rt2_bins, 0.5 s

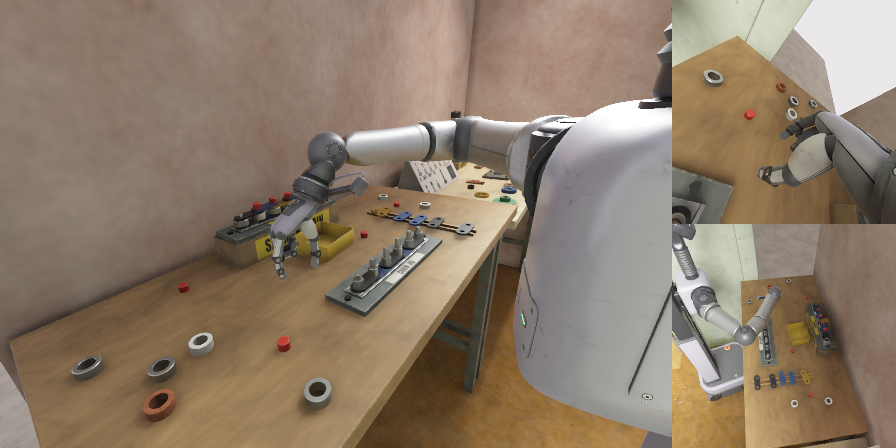R 431 -110 85, -12 6 -99, 51 86 -1, 31, tips 13 9 104, 13 69 105, 5 36 62, -8 34 56. Base. Camera 175 265 340, 40 -83 -38, -91 -41 -6

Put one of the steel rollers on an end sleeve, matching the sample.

0 190 195 128 122 119 71 162 128 125 128 128 130 128 129 128 129 128 128 129 128 128 128
